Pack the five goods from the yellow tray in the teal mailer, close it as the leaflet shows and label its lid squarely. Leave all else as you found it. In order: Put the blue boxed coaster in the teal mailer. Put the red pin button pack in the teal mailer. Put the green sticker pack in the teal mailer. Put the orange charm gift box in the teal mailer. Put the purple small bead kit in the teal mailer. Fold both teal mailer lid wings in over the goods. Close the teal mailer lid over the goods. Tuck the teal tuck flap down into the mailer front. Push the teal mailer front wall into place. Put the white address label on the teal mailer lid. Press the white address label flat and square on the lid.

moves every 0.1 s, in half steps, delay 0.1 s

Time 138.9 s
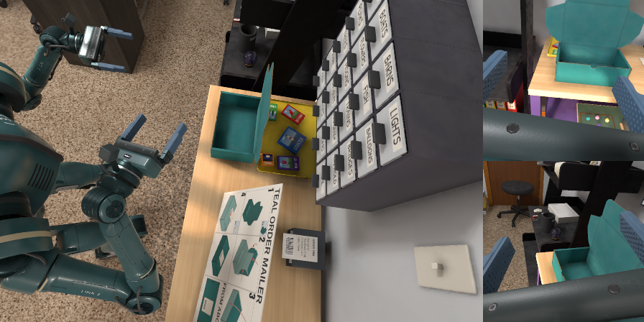C569 R469634322541507591586464464110e458689227 L427669402600507493492515401110e322718386

hold
L501492504500506500500
L503478509499514501500
L505468511497514503500
L507468513499508501500
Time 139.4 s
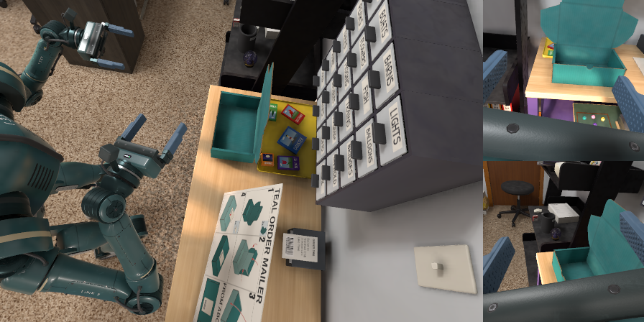C569 R469634322541507591586464464110e458689227 L427665403599507486485513402110e324715392

L503470503500496500500
L495472489501486499500
L492476483503486497500
L494488491501492499500
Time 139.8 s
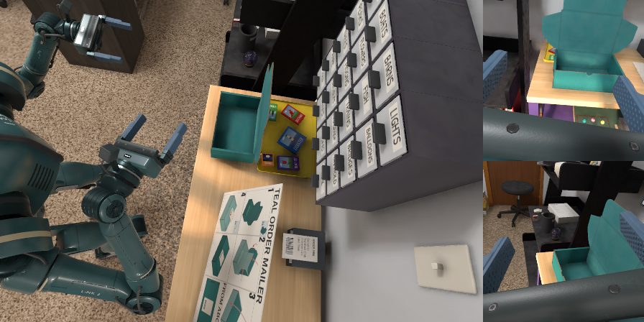C569 R469634322541507591586464464110e458689227 L427659402599507492491515401110e325714395

hold
hold
hold
R500494500 L500496500
R500482500e500482500 L500482500e500482500
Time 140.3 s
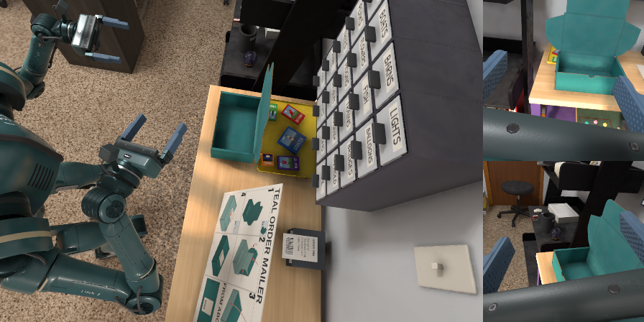C569 R469634322541507591586464464110e458689227 L426658402600507493492514401110e325713396

R500466500e499466499 L500464500e499464499
R500452500e500452500 L500452500e500452503
R500448500e506450503 L500450500e501452507
R500452500e504452504 L500452500e503454506
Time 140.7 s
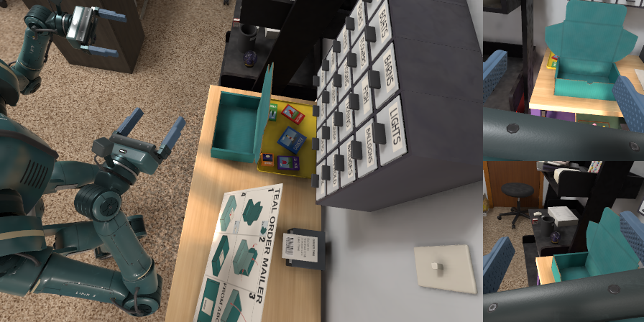C569 R469625322541507591586464464110e459680228 L426649402600507493492514401110e326705397

R500456500e501456501 L500454500e501456501
R500458500e500458500 L500458500e500458500
R500462500e499462499 L500462500e499460496
R500474500e492472494 L500476500e493468487
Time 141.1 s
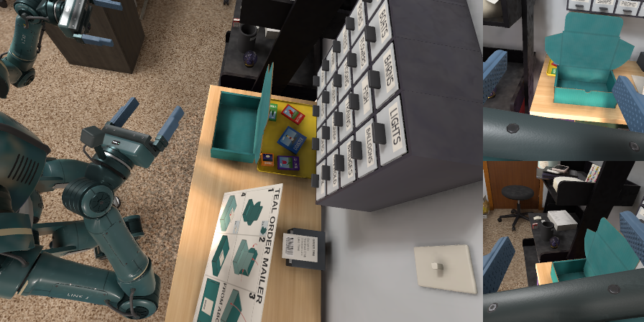C569 R469616322541507591586464464110e459671228 L426640402600507493492514401110e326695397

hold
hold
L501500501
hold
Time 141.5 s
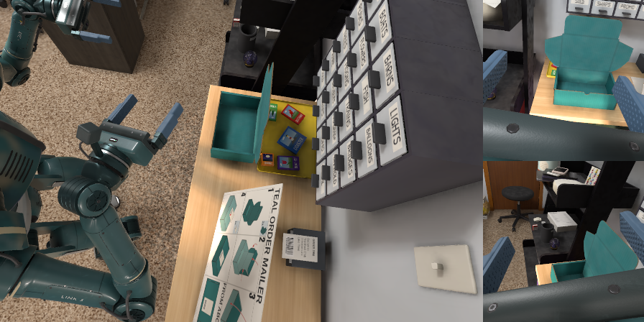C569 R469614322541507591586464464110e458669227 L427639402600507493492515401110e325694395

hold
B501500498
B504502491
B508504479
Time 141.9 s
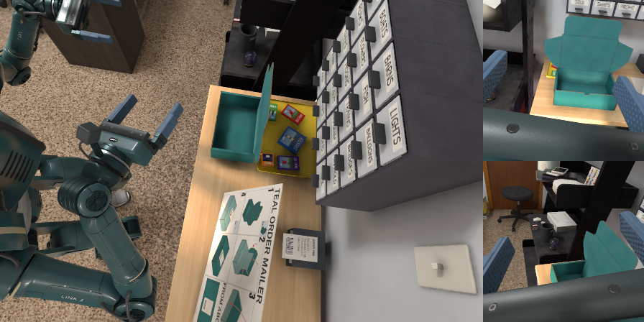C569 R470614321542507591586464463110e458669227 L428639402599507492491515401110e327693396

B513506466
B519508455
B523510445
B527512436
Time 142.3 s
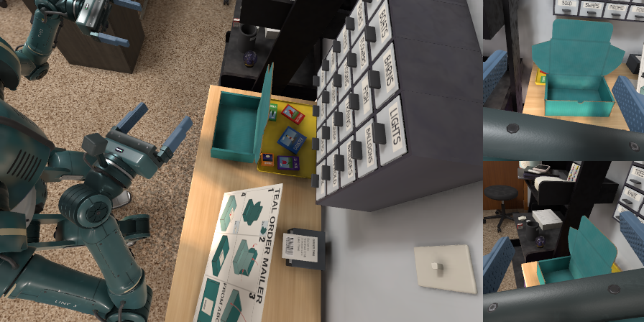C569 R478614313553507585581464453110e454669220 L446639398598507480479515403110e345693405

B529513429
B532513424
B532513422
B533513421
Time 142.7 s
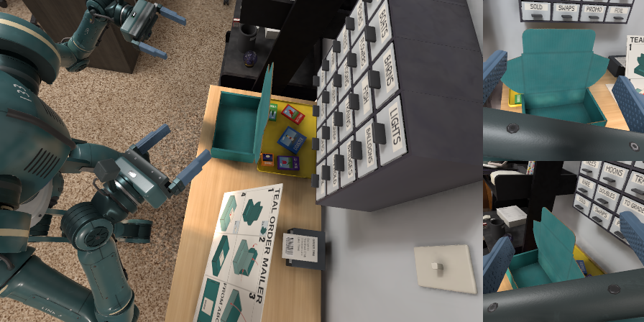C569 R489614296570507571569464437110e446669211 L477639386591507459458514410110e379693415

B532513422
B531513425
B528512432
B525510439
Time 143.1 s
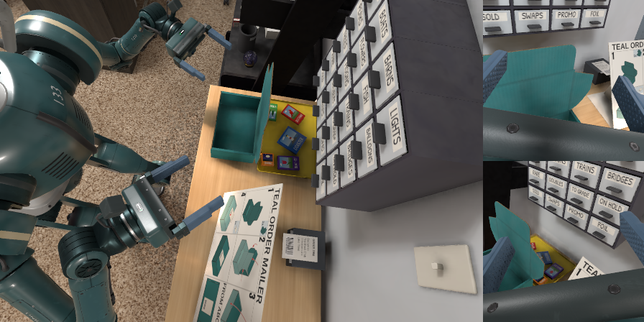C569 R496614277584507554553464423110e435669204 L504639368580507440440514421110e415693418

B521509449
B516507459
B511505471
B506503484
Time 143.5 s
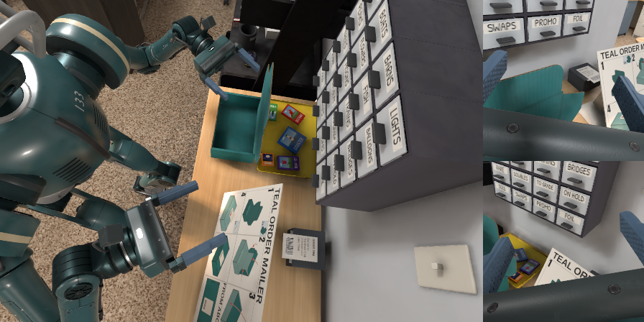C569 R499614266590507544543464417110e429669201 L518639355572507431430514430110e435693415

hold
hold
hold
hold
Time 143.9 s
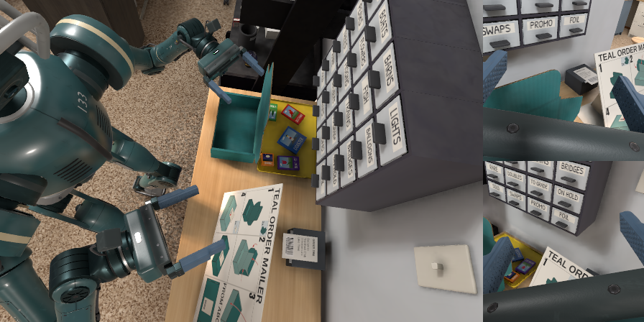C569 R498614265590507543542464417110e428669201 L518639354571507430430515430110e437693415

hold
hold
L496522515501500504460
L491544531501498510460
L487562541501498521460
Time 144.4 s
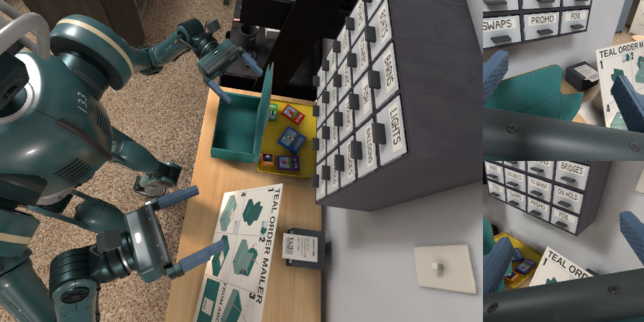C569 R499614265590507543542464417110e428669201 L517643357571509430430513430099e432695415

L485572548504496533460
L484578555508496540461
L481580561511494545500
L478584563513490548500
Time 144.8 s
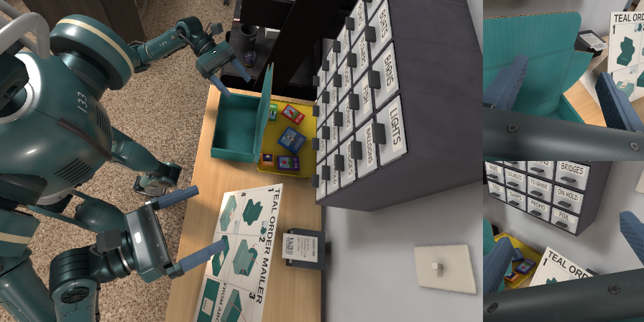C569 R498614265590507543542464417110e428669201 L514659368568532434431497428063e422692418

L476584568516486548500
L475586572521480544500
L475586575525472540500
L476586570525466531500
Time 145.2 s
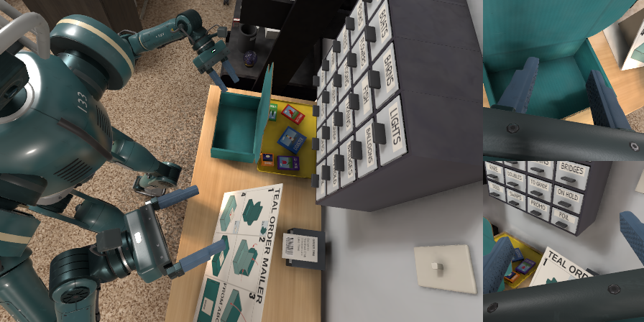C569 R498614265590507543542464417110e428669201 L509677383562561450445487417051e414687423

L478584566524460524500
L482580556522458517500
L488572545521460510500
L495560532517464506500
